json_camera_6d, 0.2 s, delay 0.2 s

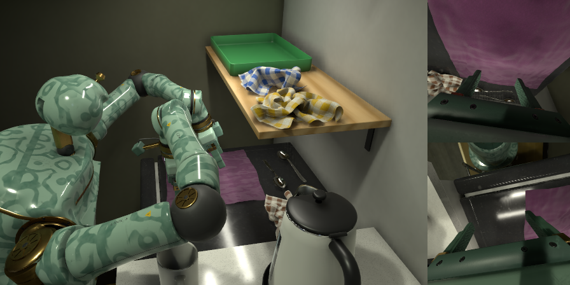R -92 130 912, 1 87 48, -21 -47 86, 110. L 20 47 1153, 41 78 47, -8 -48 87, 74. Base. Camera 679, -1 -87 -48
{"right": {"position": [-0.092, 0.130, 0.912], "rotation": [-0.977, 0.113, -0.179, -0.211, -0.471, 0.856], "gripper": 0.110}, "left": {"position": [0.020, 0.047, 1.153], "rotation": [-0.908, 0.396, 0.136, -0.078, -0.480, 0.874], "gripper": 0.074}, "base": [0.000, 0.000, 0.000]}

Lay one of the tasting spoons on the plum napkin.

{"right": {"position": [-0.092, 0.130, 0.912], "rotation": [-0.977, 0.113, -0.179, -0.211, -0.471, 0.856], "gripper": 0.110}, "left": {"position": [0.066, 0.051, 1.162], "rotation": [-0.833, 0.406, 0.375, 0.160, -0.473, 0.867], "gripper": 0.066}, "base": [0.000, 0.000, 0.000]}
